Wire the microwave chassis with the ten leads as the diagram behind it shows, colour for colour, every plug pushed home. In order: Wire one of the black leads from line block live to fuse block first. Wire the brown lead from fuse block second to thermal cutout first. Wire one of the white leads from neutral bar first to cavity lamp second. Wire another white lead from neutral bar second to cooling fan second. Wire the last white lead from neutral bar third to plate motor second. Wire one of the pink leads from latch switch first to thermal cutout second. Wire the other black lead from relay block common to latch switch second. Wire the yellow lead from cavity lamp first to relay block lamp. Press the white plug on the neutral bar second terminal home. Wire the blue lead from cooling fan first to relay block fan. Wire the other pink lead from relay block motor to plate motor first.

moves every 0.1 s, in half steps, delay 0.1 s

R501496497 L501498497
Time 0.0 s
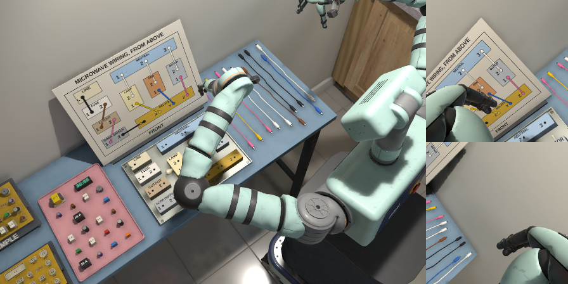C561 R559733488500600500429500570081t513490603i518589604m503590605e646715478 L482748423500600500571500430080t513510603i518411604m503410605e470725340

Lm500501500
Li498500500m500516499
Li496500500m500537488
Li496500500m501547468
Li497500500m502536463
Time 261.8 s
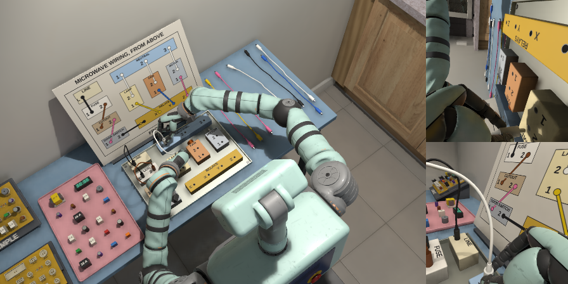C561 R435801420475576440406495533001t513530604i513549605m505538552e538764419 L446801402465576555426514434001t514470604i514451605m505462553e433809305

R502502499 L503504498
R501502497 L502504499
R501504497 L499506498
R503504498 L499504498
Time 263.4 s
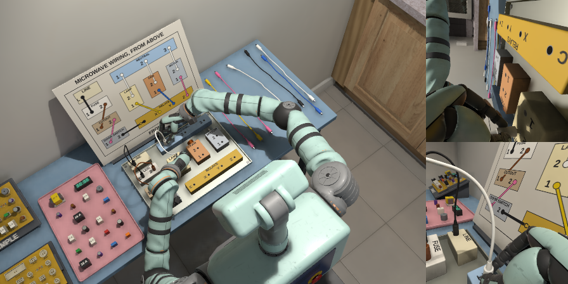C561 R435804421474576440406493533000t514532604i513549605m505538552e538767418 L447804402465575556426514435000t511468603i515451605m505462553e434811303

R500510496 L497508499i504523489m500500499
R502512496 L497510499
R502514496 L497512499
R501514497 L496512500
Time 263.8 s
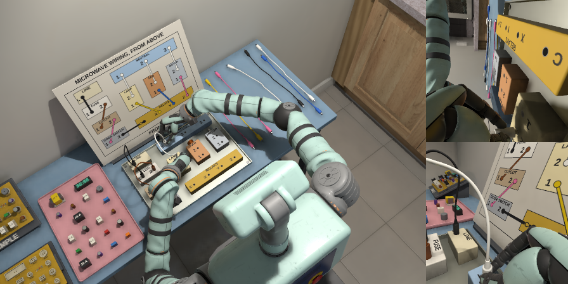C561 R435804420473576440406493533000t515532604i513549605m505538552e538767418 L447805401465575556426515435000t510467603i514451605m505462553e434811302

R501514497 L494514501
R500516496t499522490 L494514501t510480491i504524488
Lt503482491i503521489
hold
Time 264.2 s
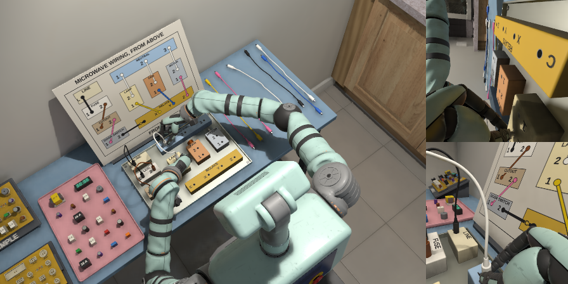C561 R435805421473576441406493533000t516533604i513548605m505538552e538768418 L447806401465575556426515435000t512464602i514453604m505462552e434811301

Ri504481491 L492510502
Rt502518491i504480490
hold
Lt504483492
Lt503488495i502517492m500500502
Lt502501500i500504498m500502503
Lt502513502i499493500m500501506
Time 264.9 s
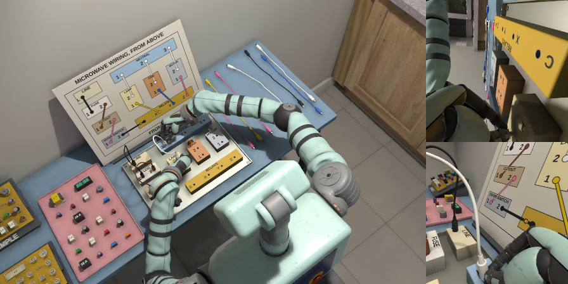C561 R436806421473576441406493533000t513538602i514546604m505538552e538768418 L447806401465575556426515435000t511463602i515453605m505462553e434812301

Lt502516503i498490501
Lt501516502i498489501m500500504
Rt503516492i504481491 Lt501513502i498493501
Rt502512495i503487494 Lt502511501i499498500m500500502
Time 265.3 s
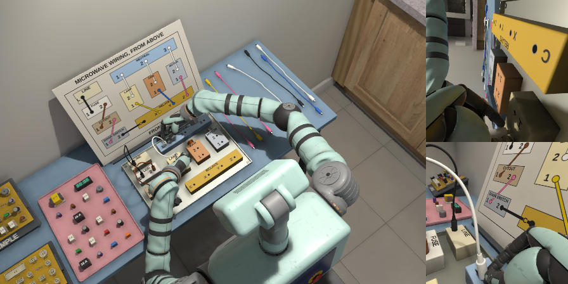C561 R435806421474576440406494533000t513538602i514545604m505538552e538768418 L446807402465575556426514435007t512473603i514444605m505463559e434812301

Rt501506497i501492496m500500501 Lt503510501i500501500m500500502
Rt500501500i499496499m500500503 Lt503508501
Rt500499500i496498499m500499504 Lt504507502m500500502
Rm500499504 Lt505505502
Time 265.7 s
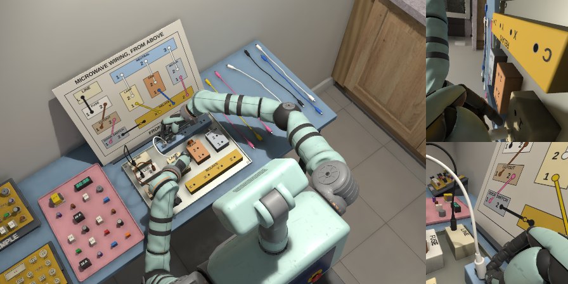C561 R435807421474576440406494533000t512537602i515546604m505537554e538768418 L446807402465575556426514435014t510480604i513443605m505464561e434812301

hold
Rm500500502 Lt506503501
L497496499
L497488499t507502501
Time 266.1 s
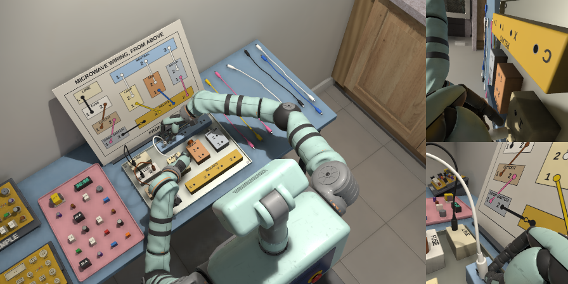C561 R435807421474576441406494533000t512536602i514546604m505536558e538768418 L446807402465575556426514435015t511481605i513443605m505464562e434812301

L499482498
L499480498t503499500
L499484498t498496499
Lt496496499
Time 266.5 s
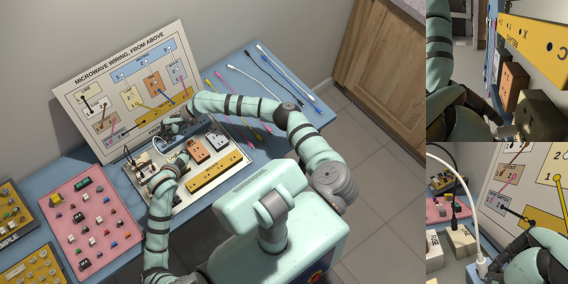C561 R435807421474576441406494533000t512536602i514546604m505537558e538768418 L446804402465575556426514435016t517482606i513443605m505464562e433810303

Lt496497499
hold
Lt499499500
hold
hold
L500498496
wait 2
L498496497t500498500i500501500
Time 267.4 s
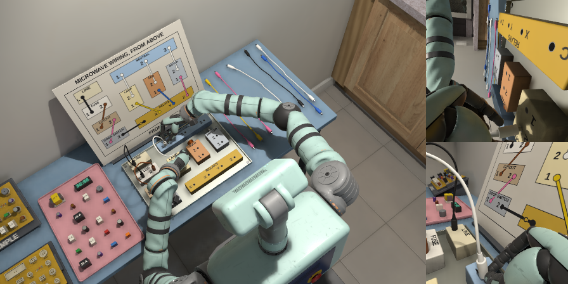C561 R435807421474576441406494533000t512536602i514546604m505537558e538768418 L446804402465575556426514435012t513478605i513443605m505464562e433810303

Lt500495500i500504500
Lt500495500
L501498497t500495500i500505500
Lt500495500i500505500
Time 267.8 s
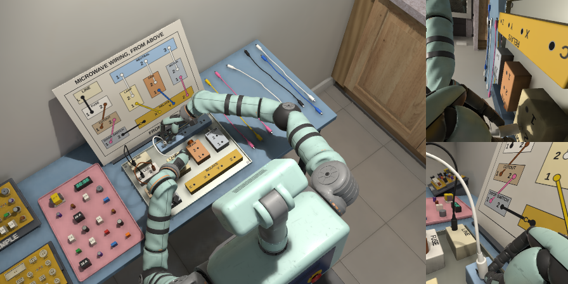C561 R435807421474576441406494533000t512536602i514546604m505537558e538768418 L446804402465575556426514435006t513474605i513446605m505464562e433810303

Lt500495500i500505500
Lt500495500i501505500
Lt500498499i500503499
Lt500494498i501507498m500500499
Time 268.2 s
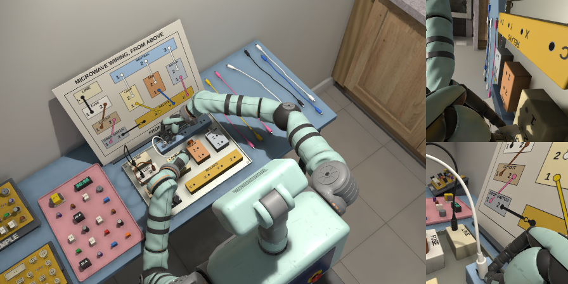C561 R435807421474576441406494533000t512536602i514546604m505537558e538768418 L446804402465575556426514435001t513471605i513449606m505464562e433810303

Lt501490496i502510496m500500497
Lt501489496i502511496
Lt501488496i502512496m500500497
Lm500500497
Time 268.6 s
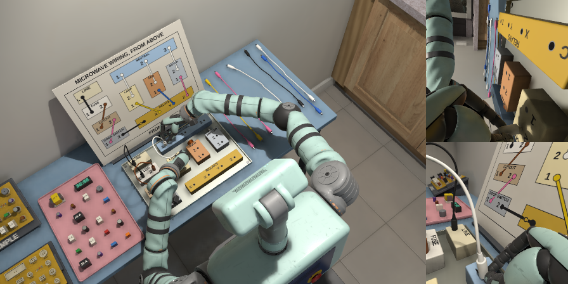C561 R435807421474576441406494533000t512536602i514546604m505537558e538768418 L446804402465575556426514435000t513470604i513451605m505463559e433810303

hold
Lm500500497
Lt501490497i501510497
Lt500496499i500504499m500500499
Lt500501500i500499500m500500502
Lt500501500m500500502
Lt500502500i500498500
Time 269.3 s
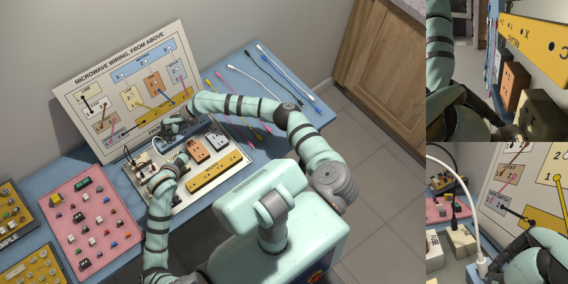C561 R435807421474576441406494533000t512536602i514546604m505537558e538768418 L446804402465575556426514435002t513471605i513449606m506463557e433810303

Lt500502500i500498500
Lt500504500i500496500
Lt500505500i500495500m500500502
hold
Lt500503500
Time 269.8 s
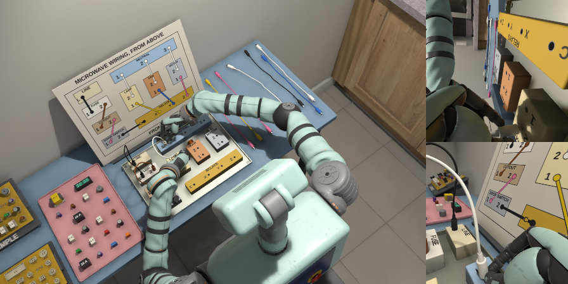C561 R435807421474576441406494533000t512536602i514546604m505537558e538768418 L446804402465575556426514435009t512476605i513445606m506463559e433810303

Lm500500502
hold
Lm500500502
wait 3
L502496496
hold
L502498495
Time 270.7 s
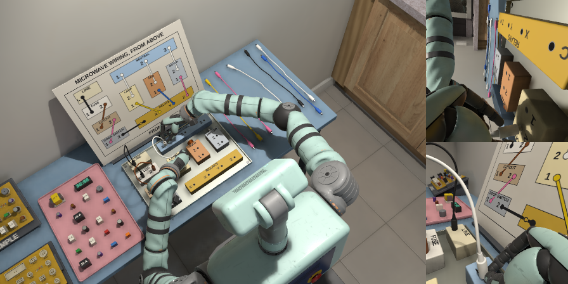C561 R435807421474576441406494533000t512536602i514546604m505537558e538768418 L446804402465575556426514435012t512478605i513443606m506463562e433810303

L500498496
hold
Lt501497500i500504500
Lt500494500i500507500
